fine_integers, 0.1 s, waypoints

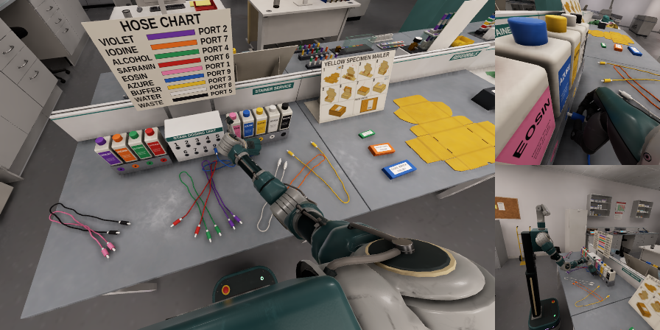R 653 -176 844, 48 -4 -88, -6 -100 1, 0, tips 16 36 105, 18 58 107, 6 45 62, -10 43 56, -22 42 51. Base. Head -15 56. Camera 121 -21 1512, 54 -14 -83, -26 -97 0
65262,-17602,84412,30203,-917,7734,46,1579,3586,10517,1847,5773,10698,602,4490,6245,-1003,4314,5575,-2177,4175,5096,0,0,0,-2618,9785

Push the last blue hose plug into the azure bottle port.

65738,-17408,85233,30086,-1371,7769,0,2179,6186,8817,2447,3373,8898,603,4493,6238,-1015,4342,5553,-2108,4095,5182,6,-62,4,-2655,9772
